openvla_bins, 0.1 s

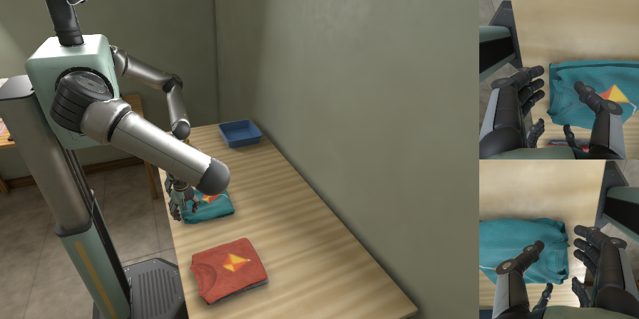R -227 220 1159, -1 78 63, -94 21 -27, 48, tips 0 -34 145, 23 32 147, 0 32 147, -23 32 147. L -273 146 1268, 4 85 52, 94 -21 28, 49, tips 0 34 145, 23 -32 146, 0 -32 147, -23 -32 147. Base. Camera 897, 0 -82 -57

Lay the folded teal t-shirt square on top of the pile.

128 130 130 129 127 129 99 128 128 128 128 128 128 128 128 128 128 128 128 129 131 130 128 128 128 99 128 128 128 128 128 128 128 128 128 128 128 128 128 128 128
